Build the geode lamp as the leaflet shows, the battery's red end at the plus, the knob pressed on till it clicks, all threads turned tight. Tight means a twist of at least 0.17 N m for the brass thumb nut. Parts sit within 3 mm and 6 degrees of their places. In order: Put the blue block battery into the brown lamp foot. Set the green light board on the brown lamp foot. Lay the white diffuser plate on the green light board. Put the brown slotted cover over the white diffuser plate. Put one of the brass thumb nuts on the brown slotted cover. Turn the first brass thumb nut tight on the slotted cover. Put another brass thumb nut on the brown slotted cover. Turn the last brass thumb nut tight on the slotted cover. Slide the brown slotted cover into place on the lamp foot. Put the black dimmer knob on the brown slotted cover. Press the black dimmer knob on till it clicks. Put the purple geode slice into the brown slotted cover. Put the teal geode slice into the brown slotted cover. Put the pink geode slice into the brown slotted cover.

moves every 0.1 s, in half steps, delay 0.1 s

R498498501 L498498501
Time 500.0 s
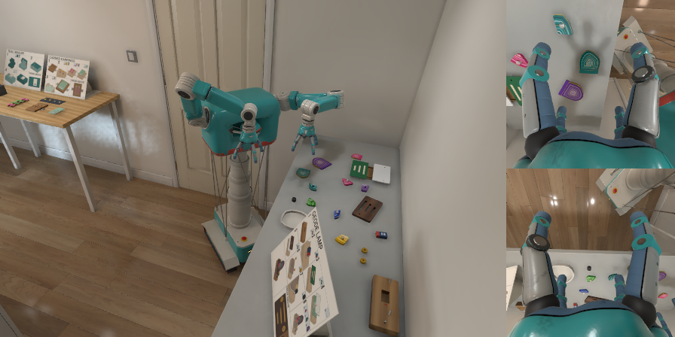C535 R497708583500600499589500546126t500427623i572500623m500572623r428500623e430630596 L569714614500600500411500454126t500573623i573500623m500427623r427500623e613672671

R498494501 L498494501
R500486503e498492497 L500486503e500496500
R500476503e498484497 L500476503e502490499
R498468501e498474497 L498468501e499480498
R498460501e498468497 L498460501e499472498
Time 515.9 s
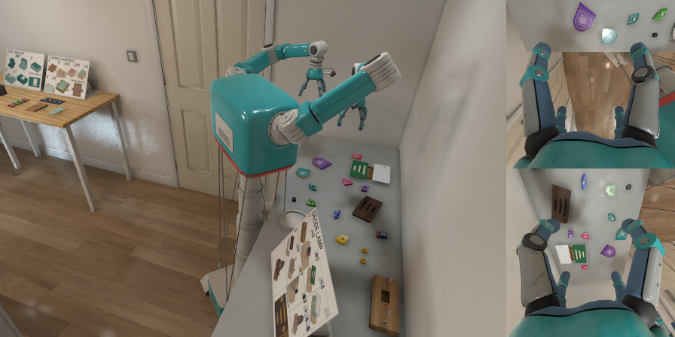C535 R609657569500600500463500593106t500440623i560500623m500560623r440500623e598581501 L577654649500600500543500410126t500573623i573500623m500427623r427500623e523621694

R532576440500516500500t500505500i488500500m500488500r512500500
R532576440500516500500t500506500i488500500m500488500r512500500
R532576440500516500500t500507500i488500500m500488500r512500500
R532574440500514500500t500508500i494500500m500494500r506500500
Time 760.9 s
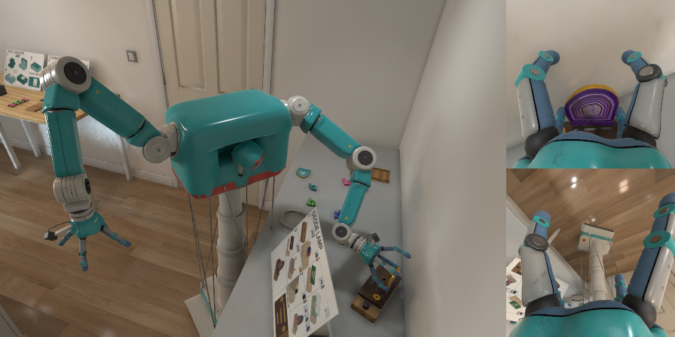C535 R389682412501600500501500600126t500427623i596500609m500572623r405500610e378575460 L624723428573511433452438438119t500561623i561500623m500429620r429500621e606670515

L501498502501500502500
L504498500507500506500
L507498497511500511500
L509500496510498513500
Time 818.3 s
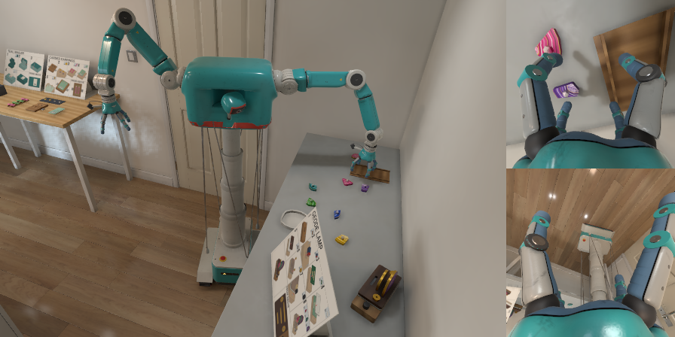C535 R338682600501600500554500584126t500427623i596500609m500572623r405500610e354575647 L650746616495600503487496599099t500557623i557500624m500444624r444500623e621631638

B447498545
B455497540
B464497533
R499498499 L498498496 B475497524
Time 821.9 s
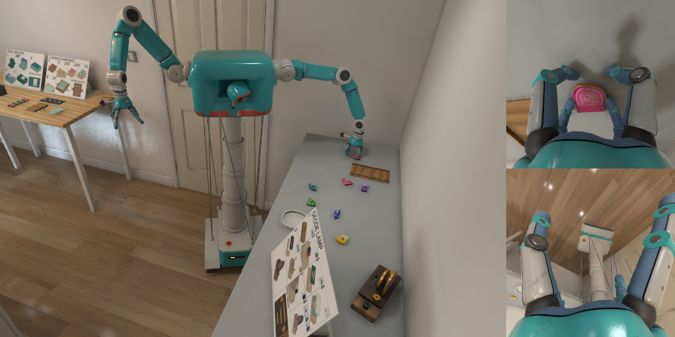C535 R346682612501600500541500591126t500427623i596500609m500572623r405500610e356575660 L653761672495600502471496595066t500535622i527500621m500455623r458500623e620647691

Lt500499500
hold
hold
Li500500501
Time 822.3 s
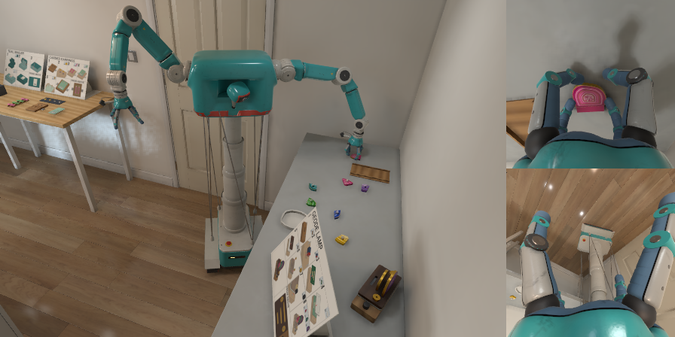C535 R346682612501600500541500591126t500427623i596500609m500572623r405500610e356575660 L653761672495600503471496595062t500531621i521500619m500455623r458500623e620647691

hold
hold
hold
hold
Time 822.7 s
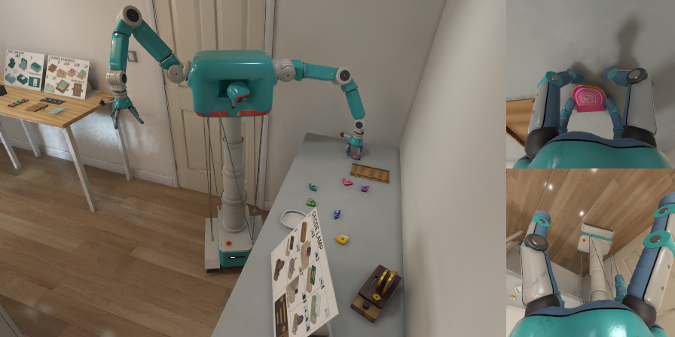C535 R346682612501600500541500591126t500427623i596500609m500572623r405500610e356575660 L653761672495600502471496595062t500531621i522500620m500455623r458500623e620647691

hold
hold
hold
hold
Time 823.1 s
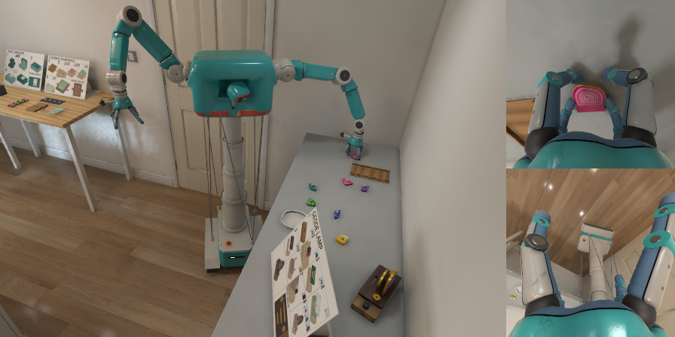C535 R346682612501600500541500591126t500427623i596500609m500572623r405500610e356575660 L653761672495600503471496595062t500531621i521500620m500455623r458500623e620647691

hold
hold
hold
hold
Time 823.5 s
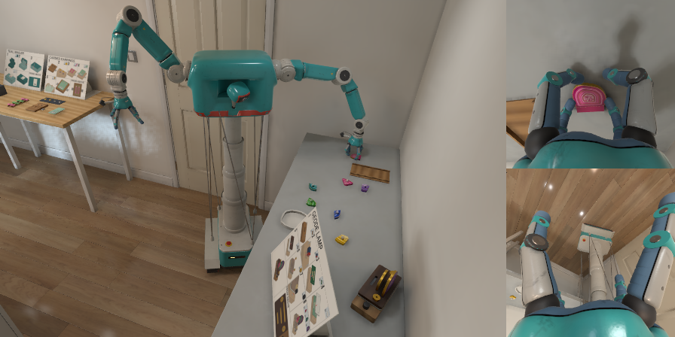C535 R346682612501600500541500591126t500427623i596500609m500572623r405500610e356575660 L653761672495600503471496595062t500531621i521500620m500455623r458500623e620647691

hold
hold
hold
hold
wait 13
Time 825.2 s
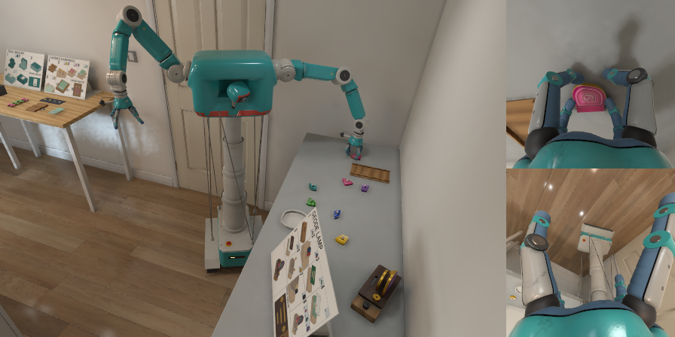C535 R346682612501600500541500591126t500427623i596500609m500572623r405500610e356575660 L653761672495600503471496595062t500531621i521500620m500455623r458500623e620647691

hold
hold
hold
hold
hold
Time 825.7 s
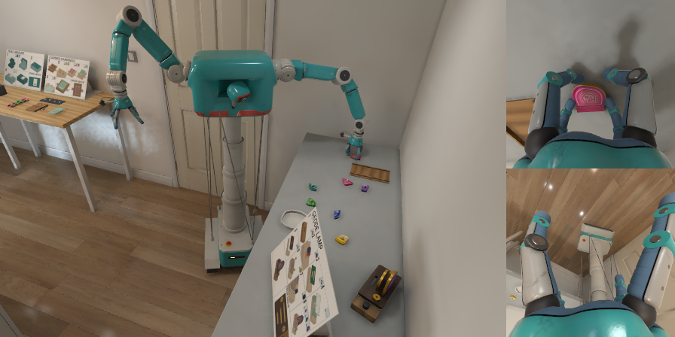C535 R346682612501600500541500591126t500427623i596500609m500572623r405500610e356575660 L653761672495600503471496595062t500531621i521500620m500455623r458500623e620647691

hold
hold
hold
hold
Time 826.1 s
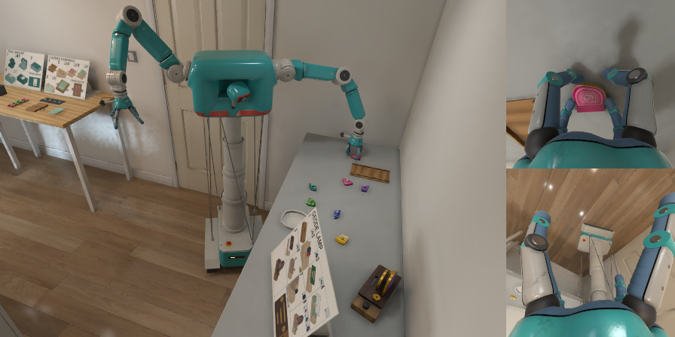C535 R346682612501600500541500591126t500427623i596500609m500572623r405500610e356575660 L653761672495600503471496595062t500531621i521500620m500455623r458500623e620647691

hold
hold
hold
hold
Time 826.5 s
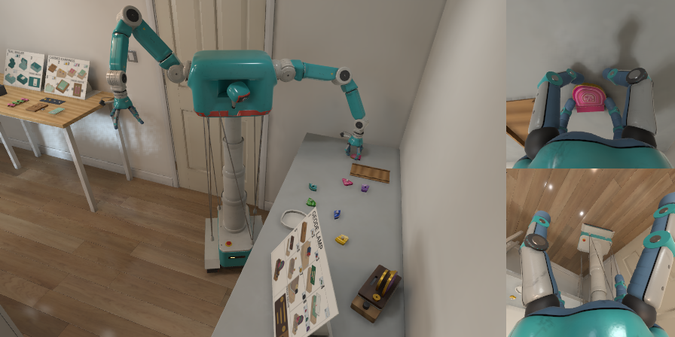C535 R346682612501600500541500591126t500427623i596500609m500572623r405500610e356575660 L653761672495600503471496595062t500531621i521500620m500455623r458500623e620647691

hold
hold
hold
hold
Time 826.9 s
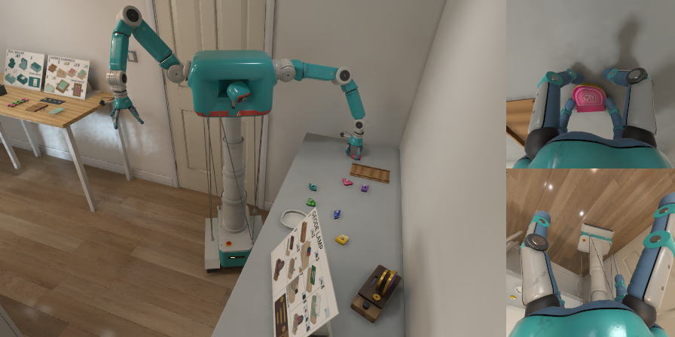C535 R346682612501600500541500591126t500427623i596500609m500572623r405500610e356575660 L653761672495600503471496595062t500531621i521500620m500455623r458500623e620647691

hold
hold
hold
hold
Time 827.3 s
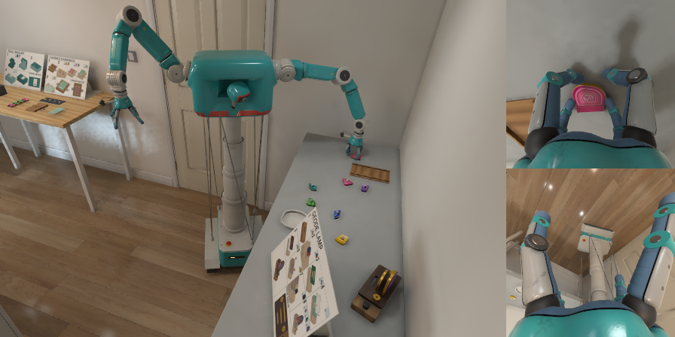C535 R346682612501600500541500591126t500427623i596500609m500572623r405500610e356575660 L653761672495600503471496595062t500531621i521500620m500455623r458500623e620647691

hold
hold
hold
hold
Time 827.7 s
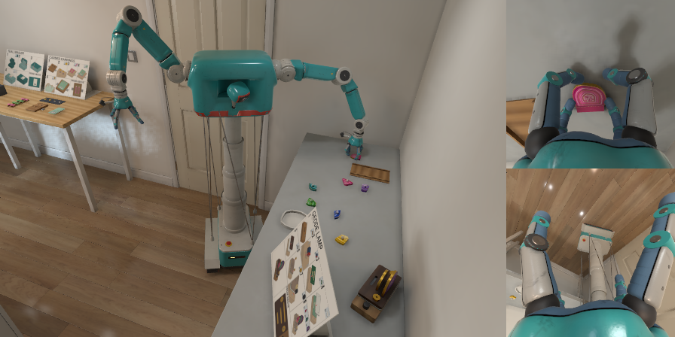C535 R346682612501600500541500591126t500427623i596500609m500572623r405500610e356575660 L653761672495600503471496595062t500531621i521500620m500455623r458500623e620647691

hold
hold
hold
hold
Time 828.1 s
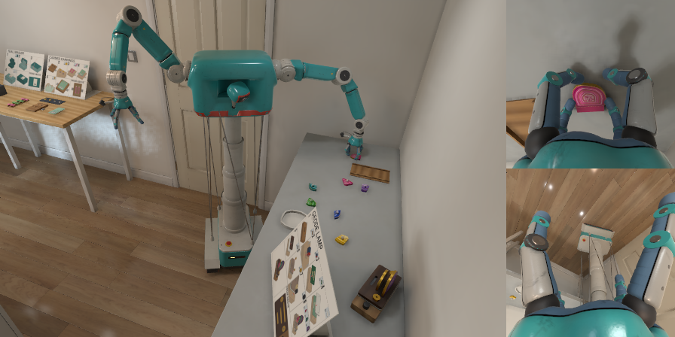C535 R346682612501600500541500591126t500427623i596500609m500572623r405500610e356575660 L653761672495600503471496595062t500531621i521500620m500455623r458500623e620647691

hold
hold
hold
hold
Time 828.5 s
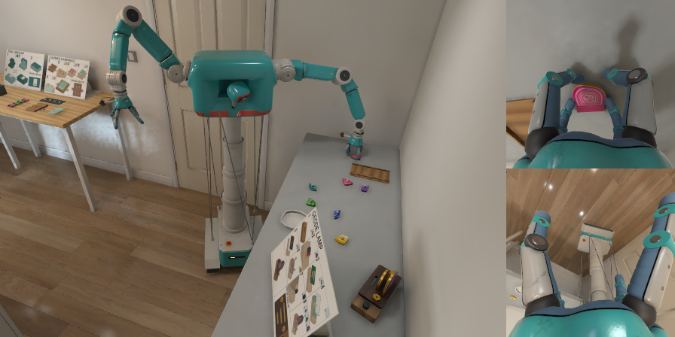C535 R346682612501600500541500591126t500427623i596500609m500572623r405500610e356575660 L653761672495600503471496595062t500531621i521500620m500455623r458500623e620647691

hold
hold
hold
hold
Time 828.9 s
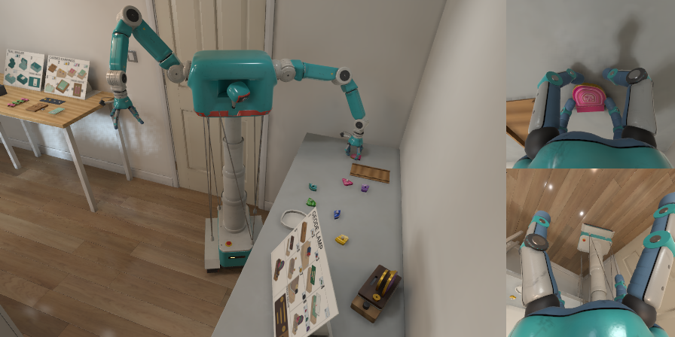C535 R346682612501600500541500591126t500427623i596500609m500572623r405500610e356575660 L653761672495600503471496595062t500531621i521500620m500455623r458500623e620647691

hold
hold
hold
hold
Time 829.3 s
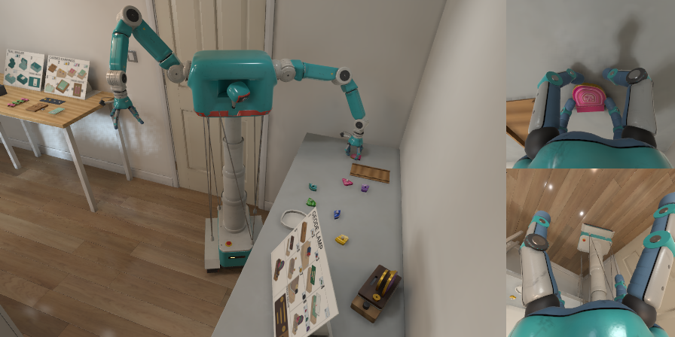C535 R346682612501600500541500591126t500427623i596500609m500572623r405500610e356575660 L653761672495600503471496595062t500531621i521500620m500455623r458500623e620647691

hold
hold
hold
hold
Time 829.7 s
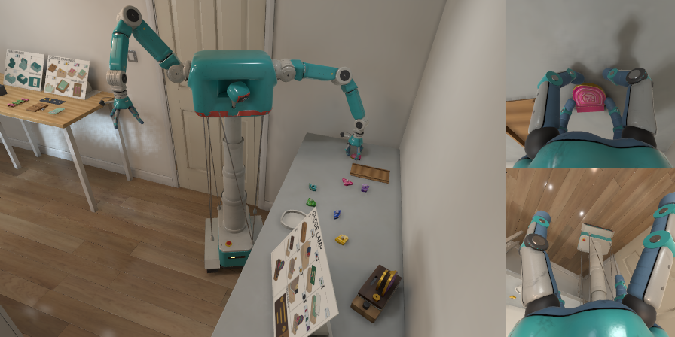C535 R346682612501600500541500591126t500427623i596500609m500572623r405500610e356575660 L653761672495600503471496595062t500531621i521500620m500455623r458500623e620647691

hold
hold
hold
hold
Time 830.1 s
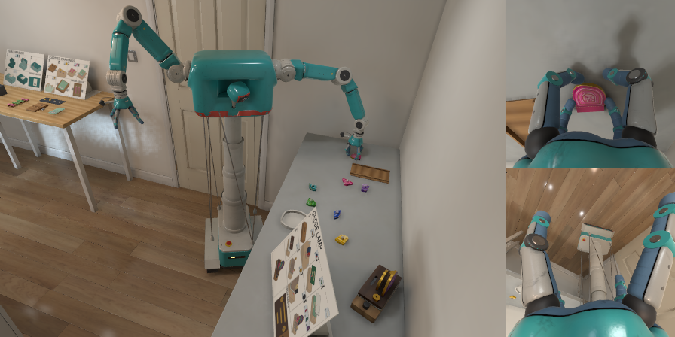C535 R346682612501600500541500591126t500427623i596500609m500572623r405500610e356575660 L653761672495600503471496595062t500531621i521500620m500455623r458500623e620647691

hold
hold
hold
hold
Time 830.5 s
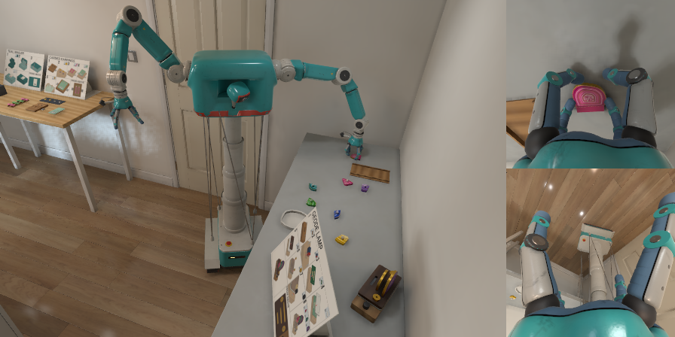C535 R346682612501600500541500591126t500427623i596500609m500572623r405500610e356575660 L653761672495600503471496595062t500531621i521500620m500455623r458500623e620647691

hold
hold
hold
hold
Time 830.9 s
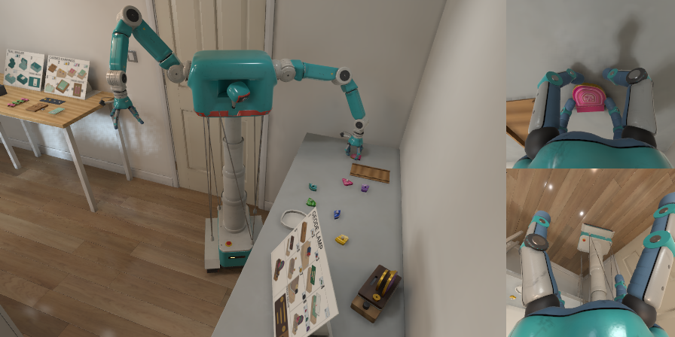C535 R346682612501600500541500591126t500427623i596500609m500572623r405500610e356575660 L653761672495600503471496595062t500531621i521500620m500455623r458500623e620647691

hold
hold
hold
hold
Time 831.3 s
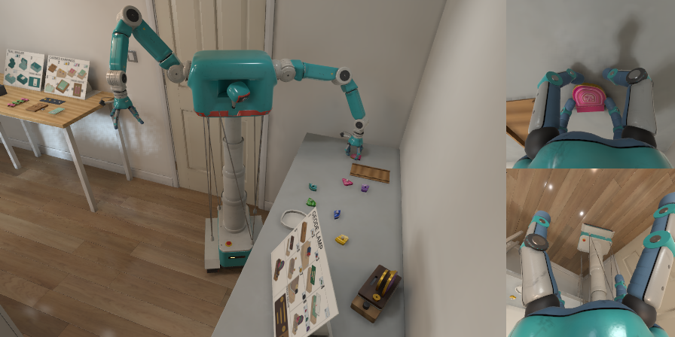C535 R346682612501600500541500591126t500427623i596500609m500572623r405500610e356575660 L653761672495600503471496595062t500531621i521500620m500455623r458500623e620647691

hold
hold
L500480500
L501458501
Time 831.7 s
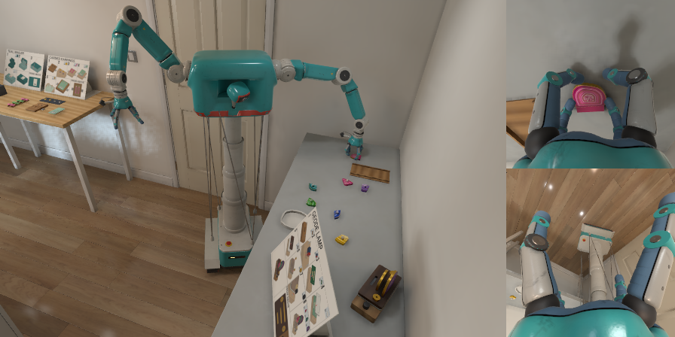C535 R346682612501600500541500591126t500427623i596500609m500572623r405500610e356575660 L653761672495600503471496595062t500531621i521500620m500455623r458500623e620647691

L500434503497500494500
L496424501496500490500
L497434500496500493500
L499454499
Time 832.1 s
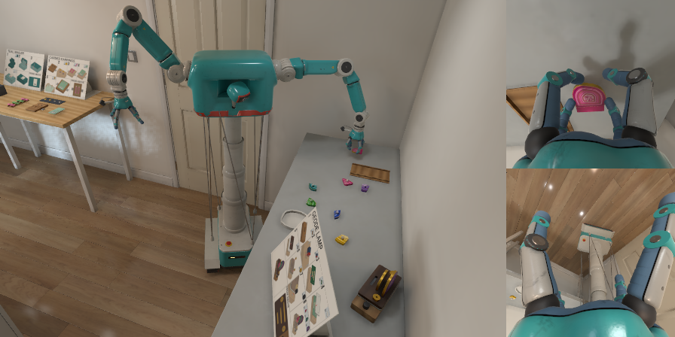C535 R346682612501600500541500591126t500427623i596500609m500572623r405500610e356575660 L653749672499600501471499596062t500531621i521500620m500455623r458500623e621633690

L500476500
L500492500500500500500
hold
hold
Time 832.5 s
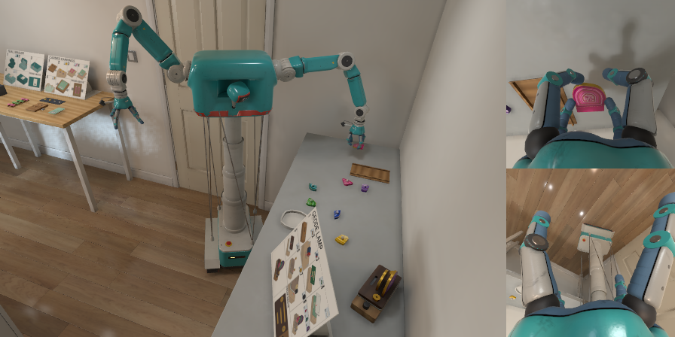C535 R346682612501600500541500591126t500427623i596500609m500572623r405500610e356575660 L653743672500600500470500596062t500531621i521500620m500455623r458500623e620626689

hold
hold
hold
hold
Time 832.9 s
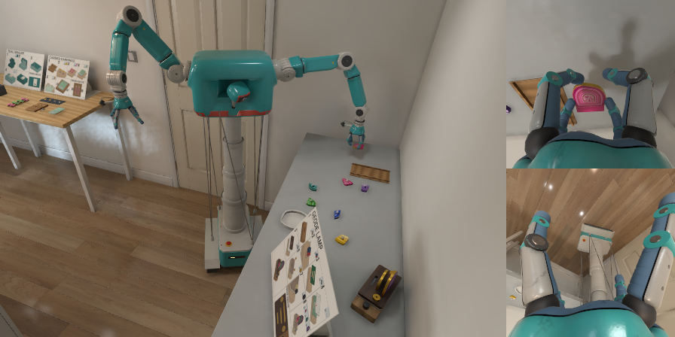C535 R346682612501600500541500591126t500427623i596500609m500572623r405500610e356575660 L653743672500600500470500596062t500531621i521500620m500455623r458500623e620626689

hold
hold
B504500498
B513500493
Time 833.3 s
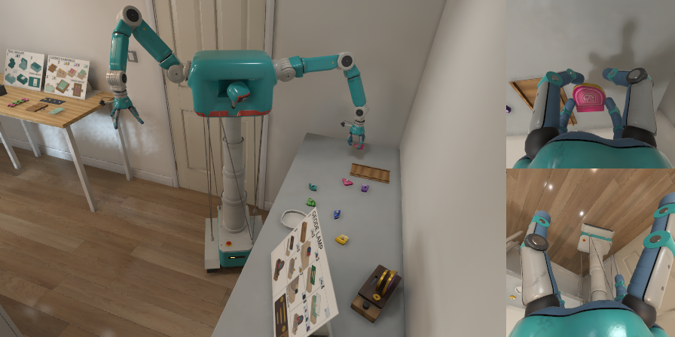C535 R346682612501600500541500591126t500427623i596500609m500572623r405500610e356575660 L653743672500600500470500596062t500531621i521500620m500455623r458500623e620626689

B524500485
B534500479
L501498490 B544500473
B552500467
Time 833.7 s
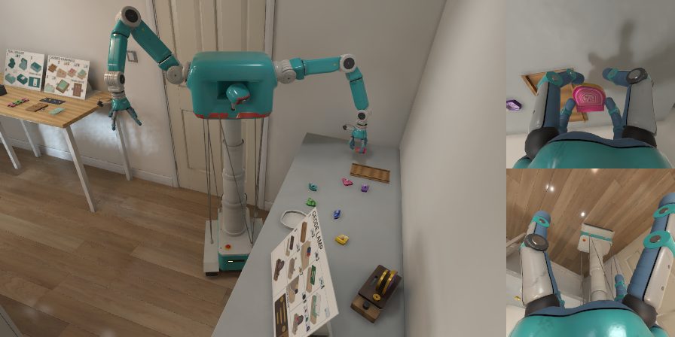C535 R345682607501600500544500590126t500427623i596500609m500572623r405500610e356575654 L653743657500600500473500596062t500531621i521500620m500455623r458500623e621626675

R500498500 L500498497 B558499463
B563498459
B565498458
B566498458
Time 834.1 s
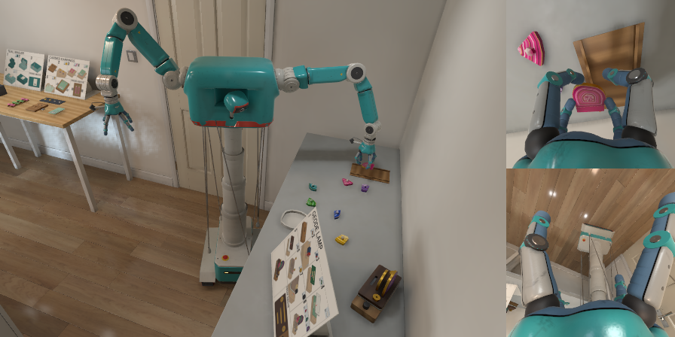C535 R341682594501600500552500585126t500427623i596500609m500572623r405500610e356575640 L652743615500600500482500598062t500531621i521500620m500455623r458500623e622626637

B565497458
R500498503 B562497462
B556496469
B549495475
